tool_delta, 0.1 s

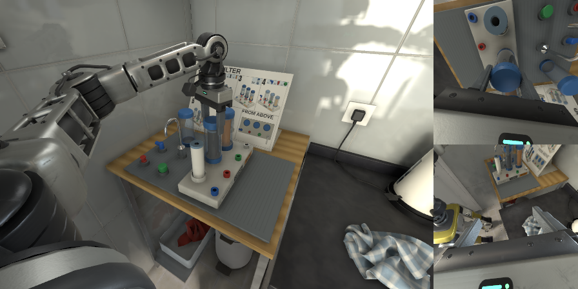R 371 133 51, -58 59 56, 65 -7 76, 110. L -12 275 484, 0 100 0, -63 0 78, 56. Base. Head 41 35. Camera 1310, 0 58 82, 100 0 0

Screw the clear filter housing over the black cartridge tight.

R500500500 L499501500500500500512 B500500500
